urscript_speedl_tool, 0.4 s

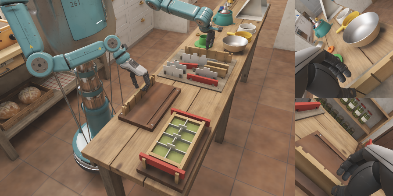R -66 599 812, 2 100 -2, 88 -3 -48, 22, tips 15 28 125, 24 66 126, 7 65 125. L 302 592 1154, 0 100 0, -45 0 -89, 23, tips 15 -28 125, 24 -66 126, 7 -65 125. Base. Camera 1479, -4 63 77, 100 6 0

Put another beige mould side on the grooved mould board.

speedl(in_tool([-0.050, 0.010, -0.110, 0.01, 0.00, 0.00]), a=5) # right
rq_move(196) # right
set_thumb([0.000, 0.000, 0.000]) # right
set_index([0.000, 0.000, 0.000]) # right
set_middle([0.000, 0.000, 0.000]) # right
speedl(in_tool([0.000, 0.000, 0.000, 0.00, 0.00, 0.00]), a=5) # left
rq_move(195) # left
set_thumb([0.000, 0.000, 0.000]) # left
set_index([0.000, 0.000, 0.000]) # left
set_middle([0.000, 0.000, 0.000]) # left
set_base([0.000, 0.000, 0.000])
